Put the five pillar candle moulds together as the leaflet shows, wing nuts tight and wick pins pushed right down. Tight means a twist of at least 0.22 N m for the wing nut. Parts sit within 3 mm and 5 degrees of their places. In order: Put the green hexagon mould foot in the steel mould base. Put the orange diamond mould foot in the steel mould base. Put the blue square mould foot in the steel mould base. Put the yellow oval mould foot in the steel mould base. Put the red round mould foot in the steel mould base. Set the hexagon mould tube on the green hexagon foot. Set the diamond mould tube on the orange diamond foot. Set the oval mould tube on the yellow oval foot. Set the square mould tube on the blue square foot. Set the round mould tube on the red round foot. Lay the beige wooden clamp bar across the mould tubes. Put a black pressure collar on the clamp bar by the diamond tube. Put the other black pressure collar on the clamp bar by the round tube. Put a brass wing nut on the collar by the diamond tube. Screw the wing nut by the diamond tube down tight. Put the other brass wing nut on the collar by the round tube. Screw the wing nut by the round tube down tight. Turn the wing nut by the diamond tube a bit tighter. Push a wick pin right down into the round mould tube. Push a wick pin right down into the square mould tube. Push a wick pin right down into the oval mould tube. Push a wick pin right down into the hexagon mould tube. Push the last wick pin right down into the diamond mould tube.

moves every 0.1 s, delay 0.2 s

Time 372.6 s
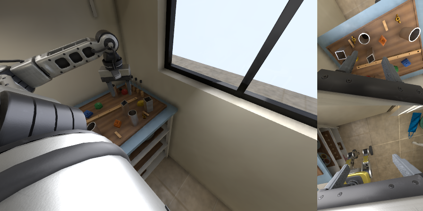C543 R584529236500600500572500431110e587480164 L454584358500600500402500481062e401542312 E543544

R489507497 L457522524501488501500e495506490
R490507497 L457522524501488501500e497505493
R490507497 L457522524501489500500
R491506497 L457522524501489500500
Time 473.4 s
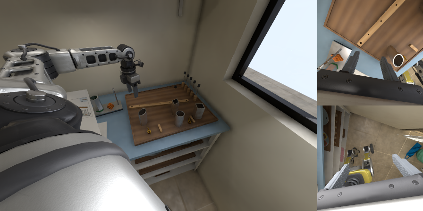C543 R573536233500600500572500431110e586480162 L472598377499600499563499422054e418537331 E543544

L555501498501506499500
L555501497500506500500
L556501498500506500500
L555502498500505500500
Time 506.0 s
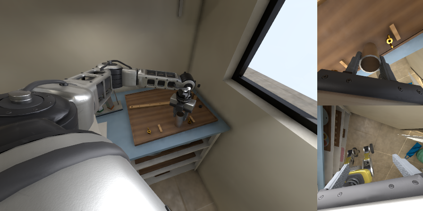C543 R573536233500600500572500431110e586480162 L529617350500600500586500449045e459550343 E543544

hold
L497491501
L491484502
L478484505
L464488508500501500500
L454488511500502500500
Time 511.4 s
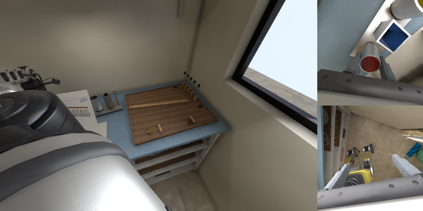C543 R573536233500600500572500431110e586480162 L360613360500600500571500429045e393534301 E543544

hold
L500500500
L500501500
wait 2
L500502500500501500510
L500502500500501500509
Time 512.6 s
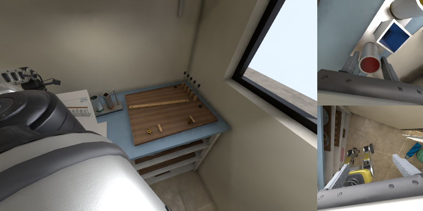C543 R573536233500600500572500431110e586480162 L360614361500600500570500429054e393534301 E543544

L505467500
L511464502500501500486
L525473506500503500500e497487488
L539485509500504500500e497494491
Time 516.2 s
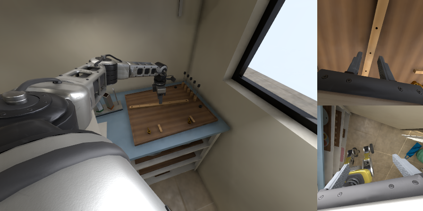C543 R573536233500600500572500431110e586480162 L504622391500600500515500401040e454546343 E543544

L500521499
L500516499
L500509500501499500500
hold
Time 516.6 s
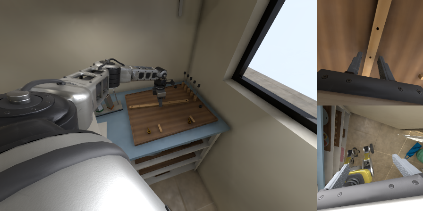C543 R573536233500600500572500431110e586480162 L504630391500600500515500401040e456550343 E543544

hold
hold
L500499500500500500470
hold
L500500500
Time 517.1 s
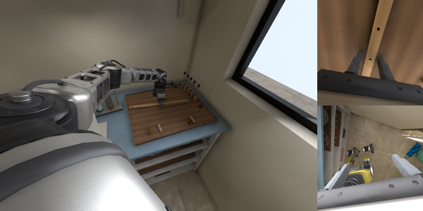C543 R573536233500600500572500431110e586480162 L504631391500600501516501401039e457550342 E543544

hold
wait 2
L499488500
L495476499
L483467497500498500500
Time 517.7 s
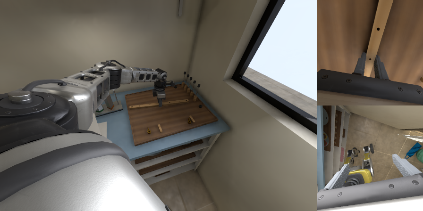C543 R573536233500600500572500431110e586480162 L504631391500600500516500401021e456549343 E543544

L471465495499496500500
L460468494499495500500
L455472492499495500500
L453474491500495500500
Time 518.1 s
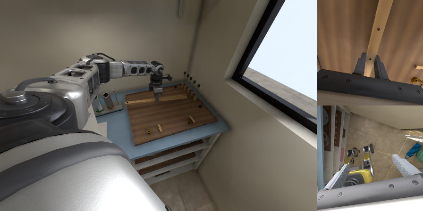C543 R573536233500600500572500431110e586480162 L495617390500600501519501402021e441542341 E543544

L453475492500494500500
L452476492499494500500
L452477492499495501500
L452478492499495500500
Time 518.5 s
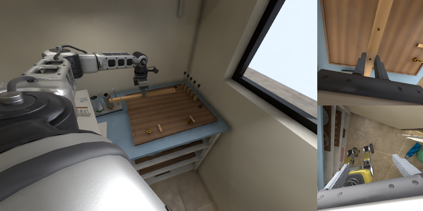C543 R573536233500600500572500431110e586480162 L474605386500600501528501404021e422535334 E543544

L451479492499495500500
L450482491500495500500
L450484491500496500500
L449486491
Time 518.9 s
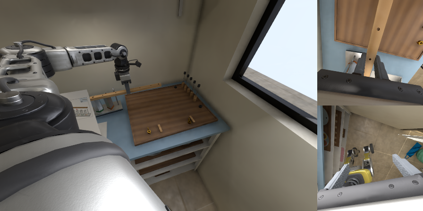C543 R573536233500600500572500431110e586480162 L452596383500600500535500406021e409531323 E543544

L448488491e479497475
L447491491e483497476
L447493492e485495476
L447494491e488495480
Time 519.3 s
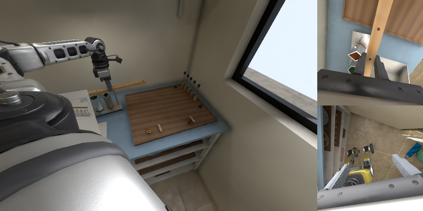C543 R573536233500600500572500431110e586480162 L430590379501600500537500407021e399528312 E543544

L448495491e490497482
L449495491e492498485
L452496492e494499488
L461500493
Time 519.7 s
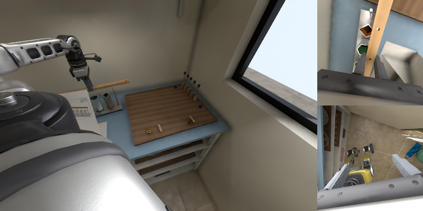C543 R573536233500600500572500431110e586480162 L407588375501600500537500407021e395527304 E543544

L473505495
L486510498
L495513500
L500509501
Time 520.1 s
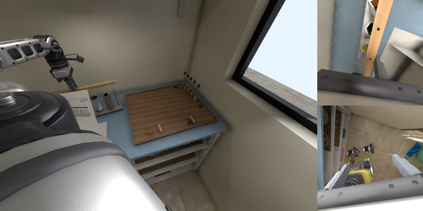C543 R573536233500600500572500431110e586480162 L392589373501600500537500407021e394526301 E543544

L500503500
hold
hold
L501504500500499501500
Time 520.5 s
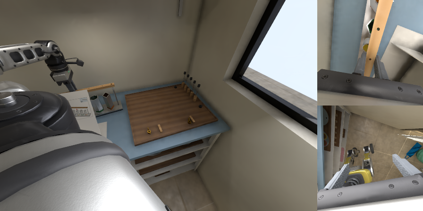C543 R573536233500600500572500431110e586480162 L391592373500600500537500407021e394527302 E543544

L501508500
L501508500
L500507500
L500506500
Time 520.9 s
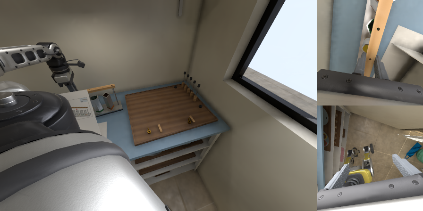C543 R573536233500600500572500431110e586480162 L391594373499600500538500408021e394527302 E543544

L500505500
L500503500
hold
hold
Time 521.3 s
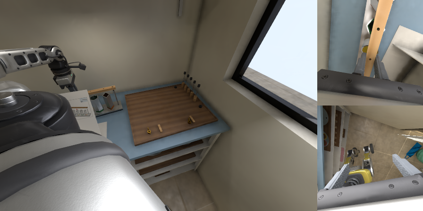C543 R573536233500600500572500431110e586480162 L391597373499600500538500408021e394527302 E543544

hold
L500510500
L500519500
L500519500
L500514500
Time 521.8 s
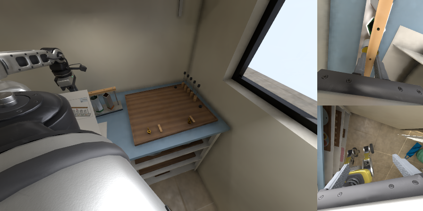C543 R573536233500600500572500431110e586480162 L391601373499600500538500408021e395528303 E543544

L500507499
hold
L500500500500500501500
hold
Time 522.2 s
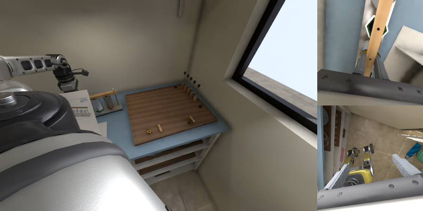C543 R573536233500600500572500431110e586480162 L391605373499600500538500408021e395528304 E543544

hold
hold
hold
L500501500500500501510
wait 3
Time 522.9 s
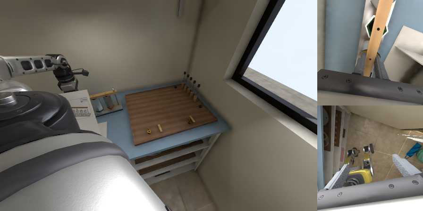C543 R573536233500600500572500431110e586480162 L392605373499600500538501408031e395528304 E543544

L500494500e498504498
L500485500e498502496
L507482500500499499509
L518487501500498500500
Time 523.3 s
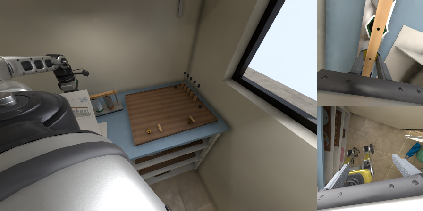C543 R573537233500600500572500431110e586480162 L391604373499600500538501408031e394529303 E543544

L531493503500495500500
L543498504500492500500
L551500504500490500500
L554500505500489500500
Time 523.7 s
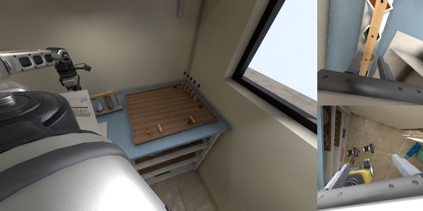C543 R573536233500600500572500431110e586480162 L401598374499600501543501410040e395527304 E543544

L553500505499488500500
L553500504499488499500
L553500504500488499500
L553500504500488500500
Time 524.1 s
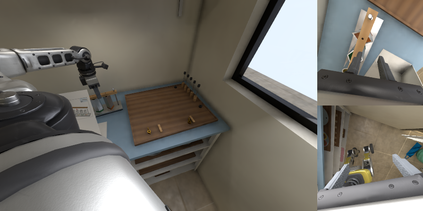C543 R573536233500600500572500431110e586480162 L425598375498600500558501418040e399528312 E543544

L551500504500490500500
L547500504500491500500
L538500503500493500500
L526500502500496500500
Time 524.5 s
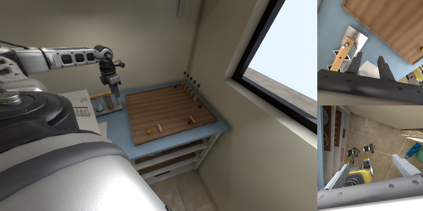C543 R573536233500600500572500431110e586480162 L447598377499600500570501429040e407530321 E543544

L514500501
L506500501
hold
hold
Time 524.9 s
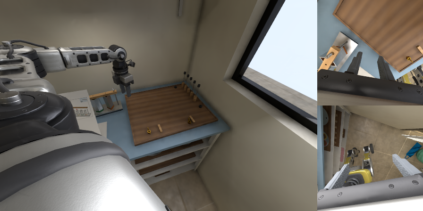C543 R573536233500600500572500431110e586480162 L457598377498600499574501433040e410531325 E543544

B501500499
B507500489
B519500472
L502501501500500500500 B530499455
B537498446
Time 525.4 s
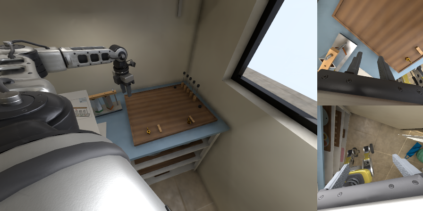C543 R573536233500600500572500431110e586480162 L458598378499600500574501433040e414531328 E543544

L502500500 B536498447
R500500498 B530499456
B518499472
hold
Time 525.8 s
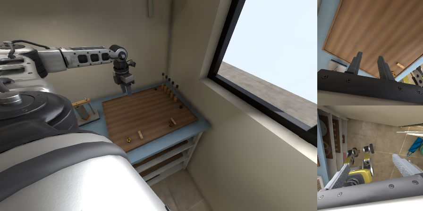C544 R573536233500600500572500431110e585480161 L458598377499600499574501433040e413531327 E543544

R498499500 L497499499
R498499500
hold
hold
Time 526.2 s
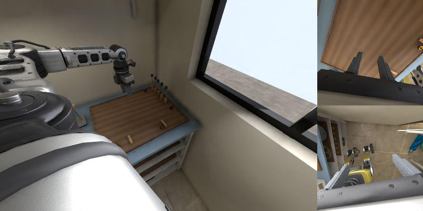C543 R573536233500600500572500431110e586480162 L457598378499600500574501433040e410531325 E543544

hold
hold
hold
L511503501500499500500
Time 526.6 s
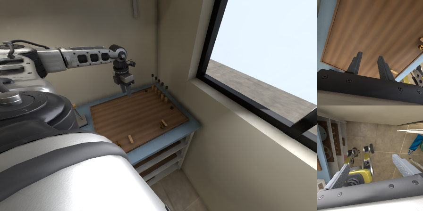C543 R573536233500600500572500431110e586480162 L457598378499600500574501433040e410531325 E543544

L523507502500498500500
L535511503500495500500
L544514504500492500500
L549515504500491500500
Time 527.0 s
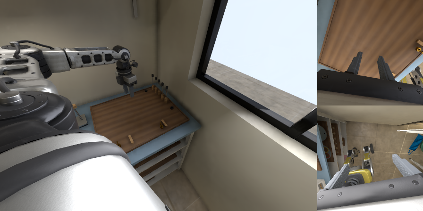C543 R573536233500600500572500431110e586480162 L464600378499600500576501435040e416533329 E543544

L549515504500490500500
L549515504501489499500
L549515504501489499500
L549515504500489500500
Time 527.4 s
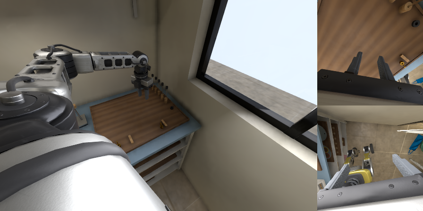C543 R573536233500600500572500431110e586480162 L485607380499600499584500446040e431539338 E543544

L549515504500489500500
L549515504501490499500
L547515504501491499500
L540514503501492500500
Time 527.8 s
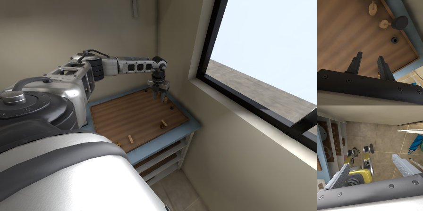C543 R573536233500600500572500431110e586480162 L507613381499600499592500461040e450544343 E543544

L531514502501494500500
L518515502
L506515501
L501509500
